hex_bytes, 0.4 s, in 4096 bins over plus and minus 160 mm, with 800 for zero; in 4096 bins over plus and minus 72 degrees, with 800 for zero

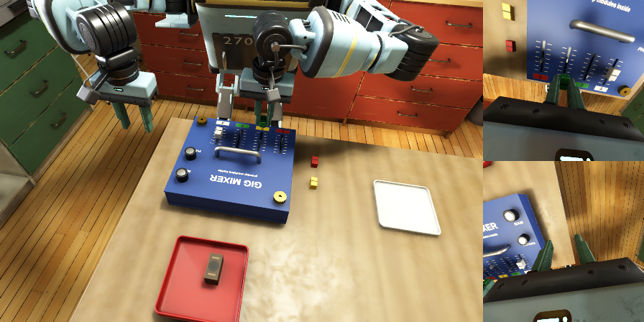R -219 444 483, -1 100 -1, -99 -1 17, 42. L 63 477 543, 0 100 1, -98 0 18, 15. Base. Camera 1420, 2 76 65, 100 -2 0

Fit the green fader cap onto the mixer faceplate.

8008008008008008009E0834A24848800800800FFF800800800
